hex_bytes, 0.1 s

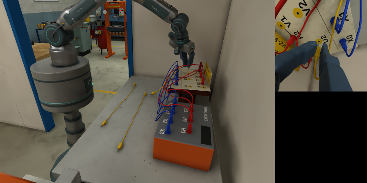R 278 326 962, 29 93 23, -54 -4 84, 11. Base. Camera 532, -1 46 89, 100 2 0

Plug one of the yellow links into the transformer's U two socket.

80B7F880D800800800FFE800800800
